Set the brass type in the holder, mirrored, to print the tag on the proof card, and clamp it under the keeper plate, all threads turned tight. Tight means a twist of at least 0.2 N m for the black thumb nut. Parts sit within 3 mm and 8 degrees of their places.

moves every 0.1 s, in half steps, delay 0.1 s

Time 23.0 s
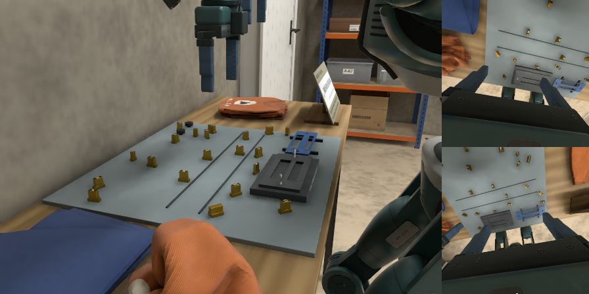C520 R519508487500600500536500593110e566471541 L499531422500600500535501594110e502475347

R489532585500550500460 L524518474500424500460
R486556601500566500460 L528530472500406500460e512502474
R487586597500574500460 L525542476499398498460e510504475
R491608578500574500460 L520546480500396500460e506510483
R493612551500558500460 L515550484500396500460e501516487
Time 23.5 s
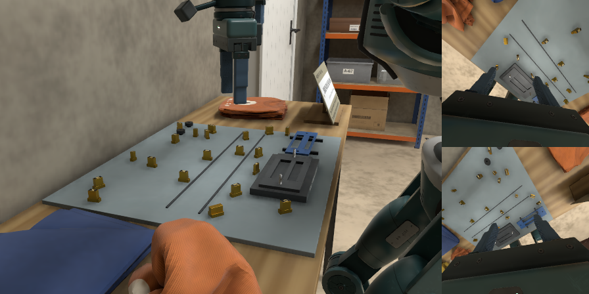C520 R516519507500600500574500567071e576478550 L505537416500600500468500595074e505476342

R495608532500536500460 L512552487502396499460e501516491
R496616518500516500460 L509556490502396499460e499516496
R499630513500506500500 L508556493499398498466
R499628509 L504548494499408498500
R500614504 L503544497500424500500
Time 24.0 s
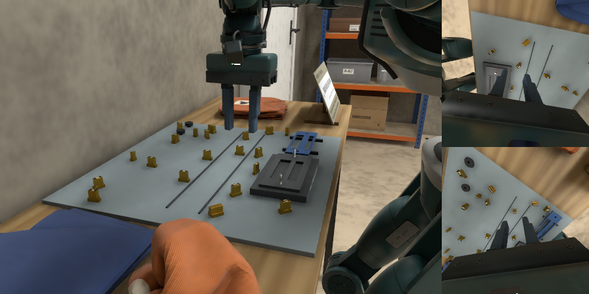C520 R515549516501600500591500542026e579491553 L508551413500600500405500532029e505480340

R500584500 L503558497500454500500
R499554498 L503572497500482500500
R498526501501500502500 L503566497e492524512
Re497496499 L502546499
L500522500
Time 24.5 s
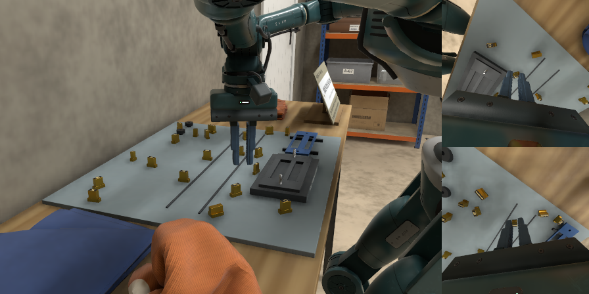C520 R515569516500600500591500542013e579499553 L509566412500600500400500496013e503487341

hold
hold
hold
R479500508 L497500527
R456500514 L494500553
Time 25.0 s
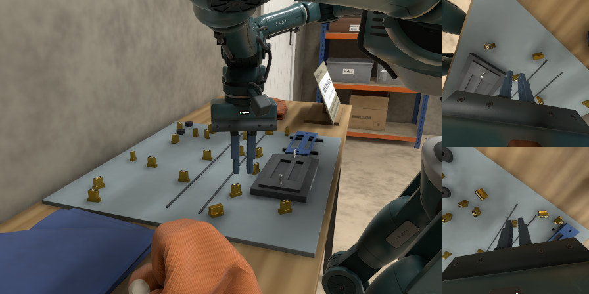C520 R515569516500600500591500542013e579498553 L509569412500600500400500496013e502488342

R430500524 L490500583
R419500528 L490500595
R430500524 L493500584
R455500517 L495500555
R477500508 L496498525
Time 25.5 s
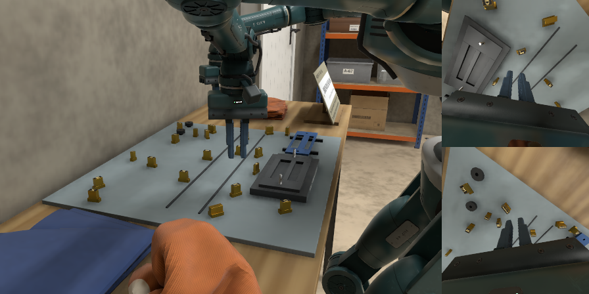C520 R498569522500600500591500542013e568499547 L507569432500600499400500496013e496489362

L499498509
hold
hold
hold
R508498521500524500500 L485500518
R515498541500548500500 L468500542
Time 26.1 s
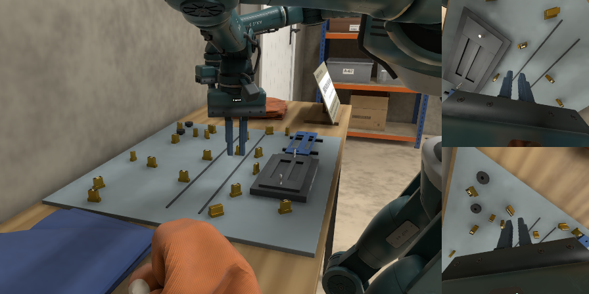C520 R497569523500600500591500542013e566500546 L506569434500600500400500496013e495489365

R516500549500556500500 L446500573
R515502541500548500500 L431500596e497510589
R508502523500530500500 L427500602e502508597
R503500509 L434500593e507516587
L450500567e508518567
